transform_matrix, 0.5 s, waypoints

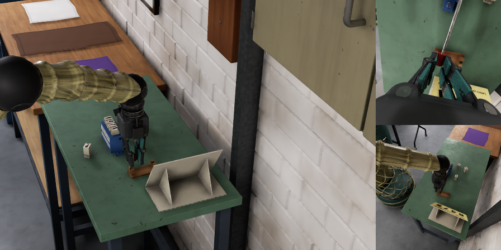R 760 -192 70, 0 -1 -100, 100 1 0, 16. Camera 322 -1646 1166, 32 77 -54, 93 -38 2
matrix: -0.013 1.000 0.001 0.760 1.000 0.013 -0.006 -0.192 -0.006 0.001 -1.000 0.070; gripper: 0.016

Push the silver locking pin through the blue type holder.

matrix: -0.021 1.000 0.004 0.759 1.000 0.021 -0.005 -0.192 -0.006 0.004 -1.000 0.061; gripper: 0.000
